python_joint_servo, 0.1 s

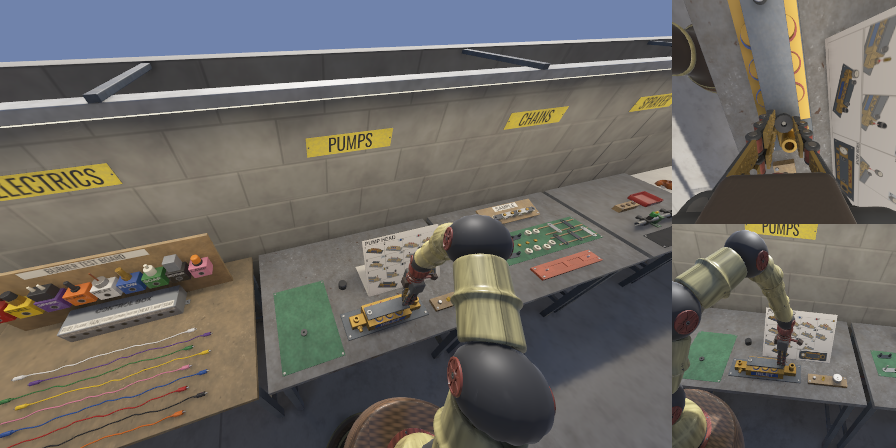R joints 9 29 38 86 0 27 -112, 584 -89 109, 0 0 -100, 97 22 0, 26. Torso joints 415. Base. Camera 62 196 1058, 72 5 -69, 7 -100 0
arm.servo_j([0.161, 0.499, 0.671, 1.497, -0.002, 0.470, -1.955])
arm.gripper.move(0.026)
torso.move(0.415)
base.move(0.000, 0.000, 0.000)

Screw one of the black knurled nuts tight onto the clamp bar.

arm.servo_j([0.163, 0.497, 0.674, 1.498, -0.003, 0.470, -1.433])
arm.gripper.move(0.000)
